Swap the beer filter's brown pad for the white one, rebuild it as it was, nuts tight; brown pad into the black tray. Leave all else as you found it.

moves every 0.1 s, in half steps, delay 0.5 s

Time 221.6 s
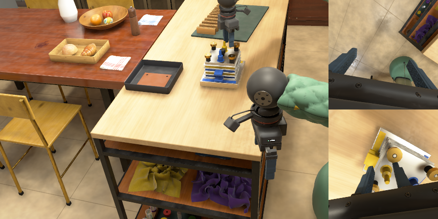C537 R548697628499600499535500406040e629638727 L540668417500600500500500600110e656637372

R496500445501490497500e448480464
R477500451499492498500e444484461
R480498474e465490474
Re485498489
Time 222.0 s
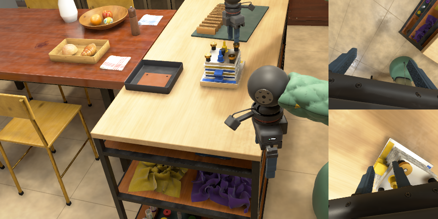C537 R557697632499600500542500409040e635640731 L541668417500600500500500600110e657637372

hold
hold
R501498502
hold
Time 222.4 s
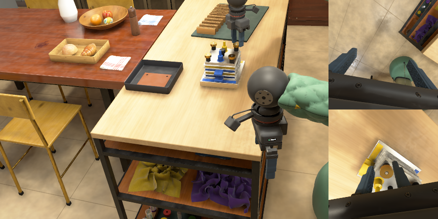C537 R556697622500600500548500412040e627636726 L540668417500600500500500600110e656637372

R497500499
hold
hold
hold
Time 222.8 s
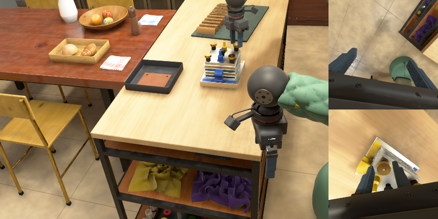C537 R556697622500600500548500412040e628636726 L540668417500600500500500600110e657637372

R503496501500500500460
hold
hold
hold
